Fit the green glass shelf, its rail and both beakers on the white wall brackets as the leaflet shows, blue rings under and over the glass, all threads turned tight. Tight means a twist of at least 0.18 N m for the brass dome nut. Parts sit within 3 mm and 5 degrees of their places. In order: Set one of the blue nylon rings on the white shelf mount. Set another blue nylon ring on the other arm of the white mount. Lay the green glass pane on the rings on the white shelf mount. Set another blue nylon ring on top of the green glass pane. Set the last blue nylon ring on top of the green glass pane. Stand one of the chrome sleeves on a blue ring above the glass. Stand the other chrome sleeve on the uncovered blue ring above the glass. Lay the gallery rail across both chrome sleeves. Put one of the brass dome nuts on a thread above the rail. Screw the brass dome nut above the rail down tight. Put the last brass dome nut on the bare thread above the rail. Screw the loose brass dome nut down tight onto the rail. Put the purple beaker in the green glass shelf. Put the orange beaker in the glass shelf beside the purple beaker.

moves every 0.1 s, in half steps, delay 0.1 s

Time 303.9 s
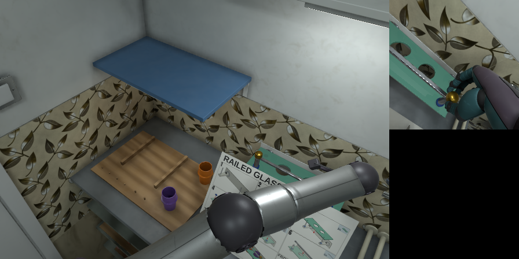C543 R604690384500600500553500585016t516530624i525560625m505562625r490541558l479541552e514621321

R497496497501542498500
R499498497500546500500
R499498497500548500500r499501499
R499498497500548500500
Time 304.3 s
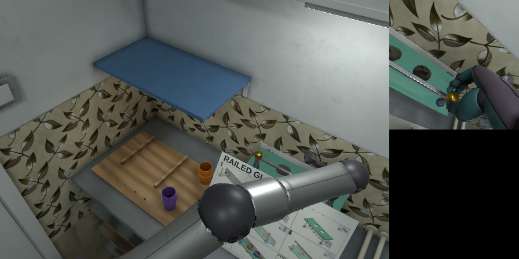C543 R604690384500600500568500574015t513531624i525559625m505563625r490542557l478542551e510617324

R499496497500548500500
R499498497500548500500t511534485i495485493m500481491r500501499
R501496496498548499500
R499496496498548499500
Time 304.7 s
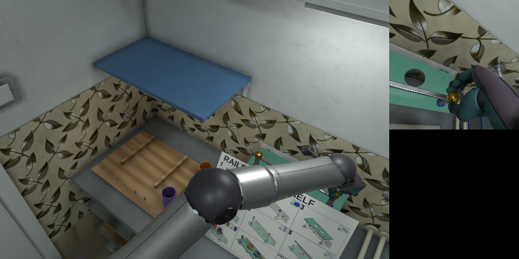C543 R604690384500600501584500555015t509531623i525559625m506563625r490542556l478542551e505614330

R499496496498548499500t515534485
R499496496500548500500
R499498496500548500500
R499496496500548500500t517534484
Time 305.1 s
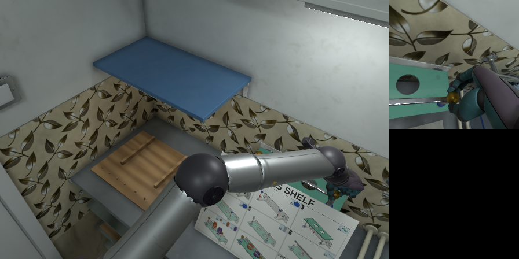C543 R604690384500600500595500533015t508531623i524559625m507563625r490543556l478542551e500614339

R497496495498548499500
R497496495498542499500
Rt518535484i497484493m498480490
R497496495
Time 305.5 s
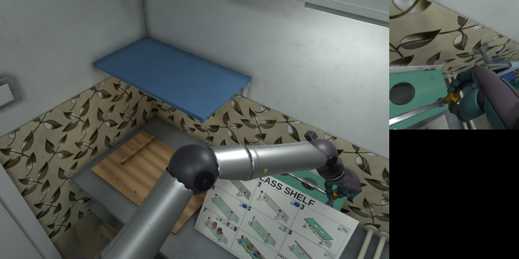C543 R604690384500600501600500509015t508531623i524559625m507564626r490543556l478542551e496616347

Rt519535484i497483493
hold
Rt518534484i495481492m503483492
hold
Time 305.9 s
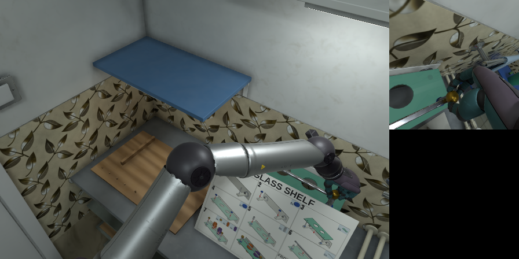C543 R604690384501600500600499503014t510532623i526560625m503561625r490543556l478542551e495617348

Rt518534484i494480491
Rt513527490i496483494m499488494
Rt502510497i500493498m498497498
Rt497500500i502499500m499503501
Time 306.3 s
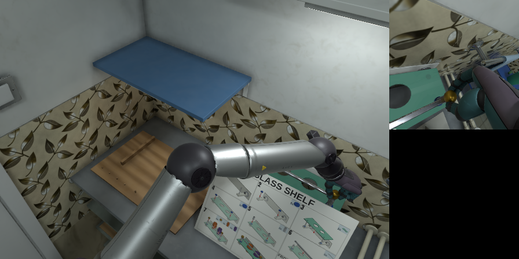C543 R604690383501600500600499503016t514530624i522563626m508560625r490543556l478542551e496617348

Rt498498499i502502499m499505500
Rt499496499i502504499m499506500
Rt502494500i500506499m499508500r500498504l500498504
Rt503496500m500508500r500499504l500499503
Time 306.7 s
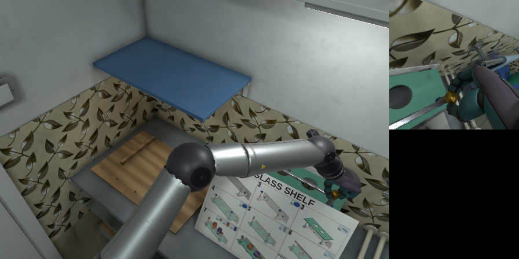C543 R604690384501600500600499503022t511527624i525565625m506565625r490543556l478542551e496617349

Rt503499501i499502501m501503501r500498507l501498506
Ri499500501m501499501l500500503
Ri499499500m501498500r500500504l500500503
Rr500500502l500500502
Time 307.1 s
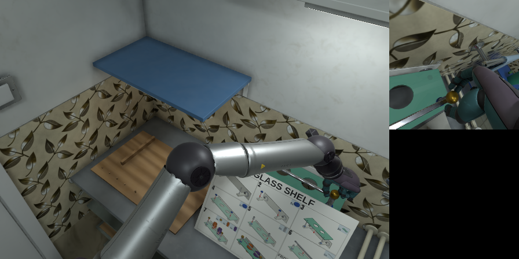C543 R604690384500600500600500503031t514524624i524569626m506570626r490540563l478540557e495617349

Rr500500502
hold
Rt501500500r500500501l501500501
Rr500500501
Rl500499501
hold
hold
R499500497
Rl501500500
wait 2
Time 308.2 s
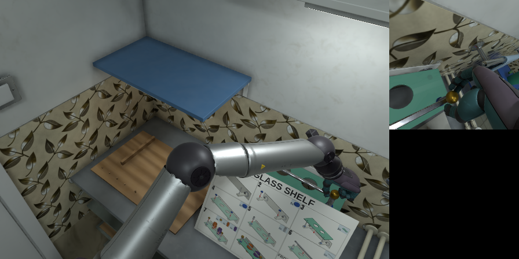C543 R604690384500600500600500503029t515525624i524569625m507569625r490540566l479539560e496617349

hold
R499486497t500488500i500513500m500512500
R499470497t500483500i500518500m500517500
R490444499
R477426501500502500500
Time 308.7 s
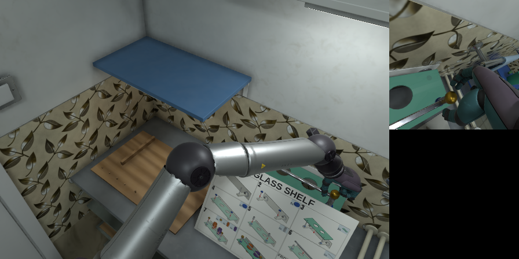C543 R604688384500600500600500503055t515512625i524583625m507582625r490540566l479539560e495617349

R444414504
R413412507
R384420507
R367430508500498500500
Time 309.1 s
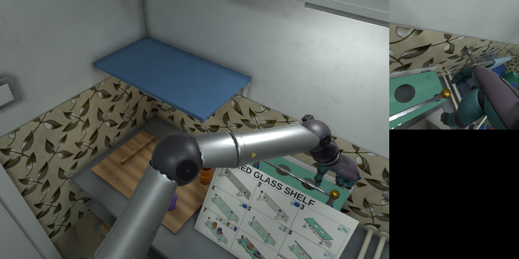C543 R596675384501600500600499502063t515508624i524586625m507586625r490540566l479539560e489610347

R358446507500496500500
R355458506
R350470507499494502500
R348480506499494502500
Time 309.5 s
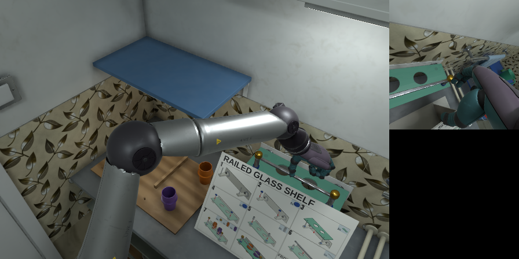C543 R575667386501600500600499503063t515508624i524586625m507586625r490540566l479539560e471598343

R346492507499494502500
R348500508499494502500
R347512510499494502500e414468443
R348520512499494502500
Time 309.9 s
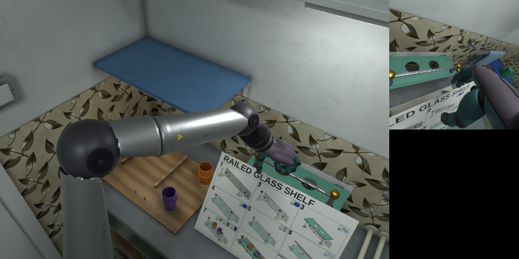C543 R551665388501600500600499506063t515508624i524586625m507586625r490540566l479539560e455590335

R352530514499494502500
R353538516
R357546517499496502500
R360554521
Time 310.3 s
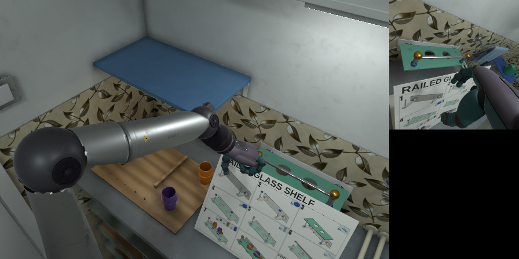C543 R529670390501600500600499509063t515508624i524586625m507586625r490540566l479539560e444586326

R363562524
R368568527
R373576531500502500500
R379582533
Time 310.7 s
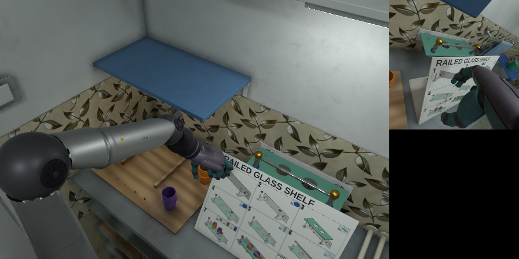C543 R508680395500600500599500510063t515508624i524586625m507586625r490540566l479539560e439585323

R384590537500504500500
R390596539500506500500
R399602544500508500500
R407606545499510502500
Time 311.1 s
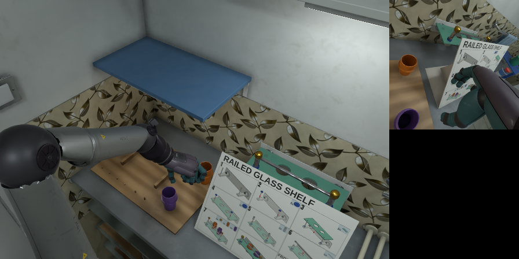C543 R490693401501600500600499508063t515508624i524586625m507586625r490540566l479539560e432588330

R423600542499510502500
R440592535501510503500
R463572521
R482552511502504501500
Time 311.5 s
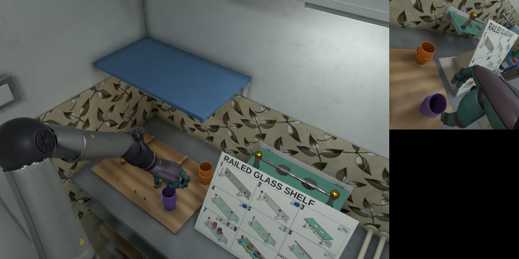C543 R478709407500600500600500502063t515508624i524586625m507586625r490540566l479539560e424596344

R493530502
hold
hold
hold
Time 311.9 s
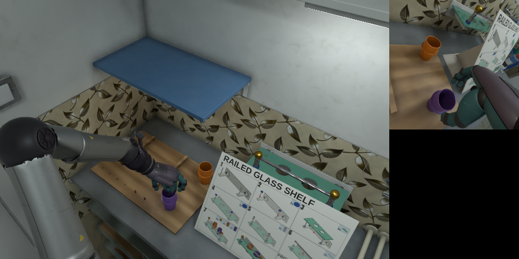C543 R477714409500600500600500501063t515508624i524586625m507586625r490540566l479539560e421600349

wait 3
R503498497
hold
hold
R503508497
R503520497
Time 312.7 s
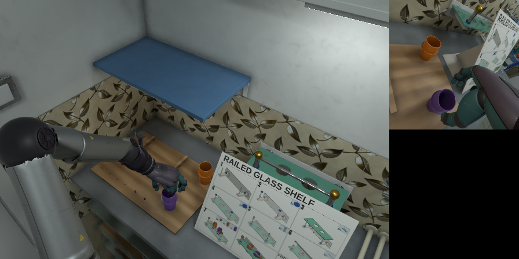C543 R477714409500600500600500501063t515508624i524586625m507586625r490540566l479539560e421600349

R503534497
R503542497
R501540496
R501530496
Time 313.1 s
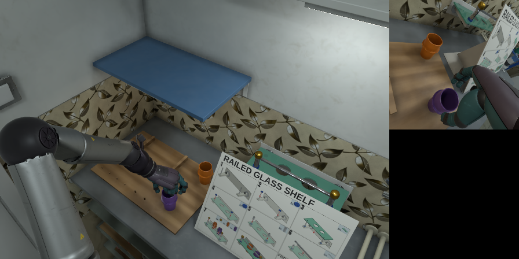C543 R477718409500600500600500501063t515508624i524586625m507586625r490540566l479539560e420602352

R499518496
hold
hold
hold
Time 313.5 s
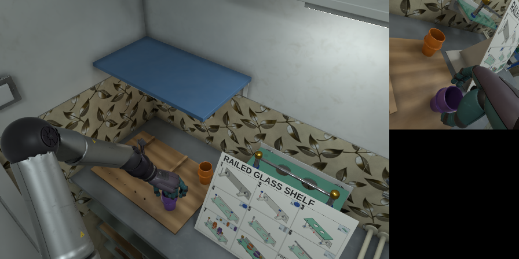C543 R477722408500600500600500501063t515508624i524586625m507586625r490540566l479539560e419605354

R501498498
hold
Rt500506500i500494500m500495500
hold
Rt500506500i500494500m500495500
Rt500504500i500495500m500495500
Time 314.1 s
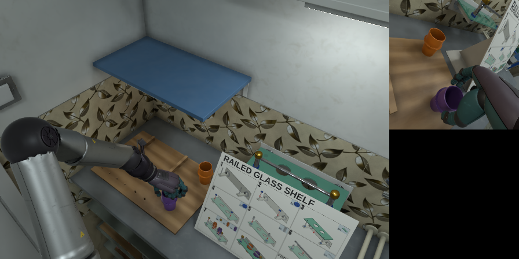C543 R477722408500600500600500501055t515512624i524582625m507582625r490540566l479539560e419605354

Rt500504500i500495500m500495500
Rt500504500i500495500m500495500
Rt500504500i500495500m500495500
Rt500499500i500495500m500495500
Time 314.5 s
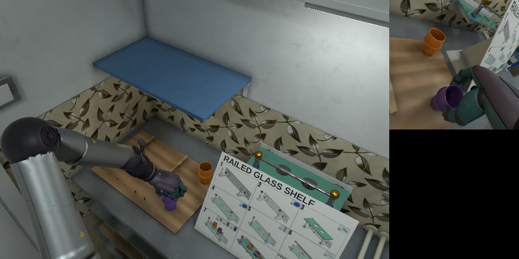C543 R477722408500600500600500501045t515516625i524576625m507576625r490540566l479539560e419605354

Rt500503500i500499500m500499500
Rt500510499i500499500m500498499r500500498l500500498
Rt501516497i499497499m499496498r500500497
Rt501515497i499495499m499494498l501500497
Rt501515497i499491498m500491498r500500497
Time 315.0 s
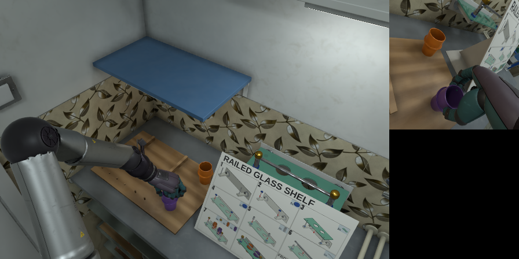C543 R477722408500600500600500501042t515519624i524575625m506576625r490540564l479539558e419605354

R501494498t501513498i499491499m500491498r500500497l501501497
R501486498
R501474498t501514498r500500497l500500498
R499464497l500500498
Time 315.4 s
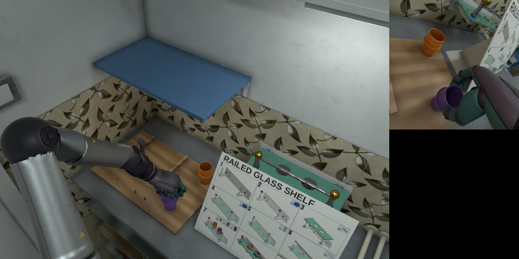C543 R477722409500600500600500501041t515518624i523574625m506575625r490540561l479540555e419604354

R499460497
R499464496i500493499r500501497l500501498
R501474496
hold
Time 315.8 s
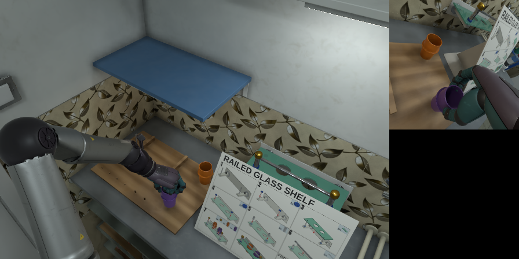C543 R477716408500600500600500501041t515518624i524574625m506575625r490541558l479540552e420601350

hold
Rr499501499l500501499
hold
hold
R508486496
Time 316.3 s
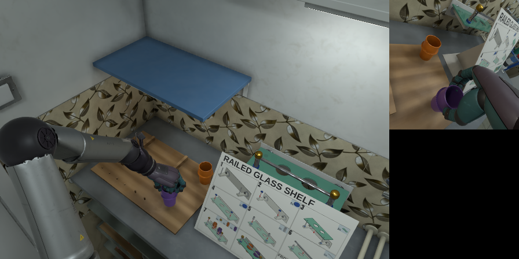C543 R477715408500600500600500501041t515518624i524574625m506575625r490542556l478541551e421601349

R515474492
R528454486
R540436482500498500500
R553412475500496500500
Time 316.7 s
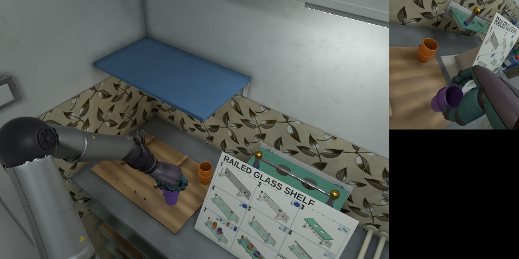C543 R480711408500600500600500501041t515518624i524574625m506575625r490542556l478541551e422599348

R563394470
R570384467500496500500
R577380467
R579378467
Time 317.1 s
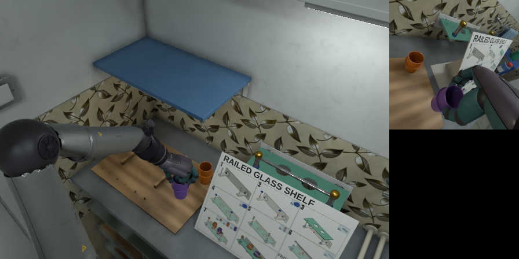C543 R489696404500600500600500503041t515518624i524574625m506575625r490542556l478541551e429592338

R582378469500502500500
R584380471500504500500
R589384473500506500500
R594388477500508500500
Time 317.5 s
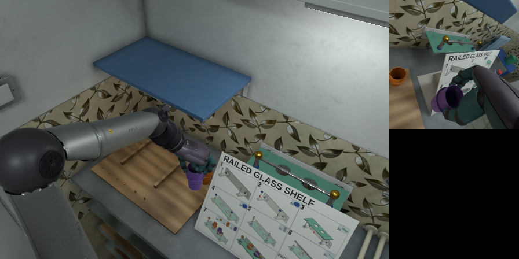C543 R501677400500600500600500503041t515518624i524574625m506575625r490542556l478541551e436586327

R601394481500510500500
R608400486500514500500
R617410491500516500500
R627424494501516498500
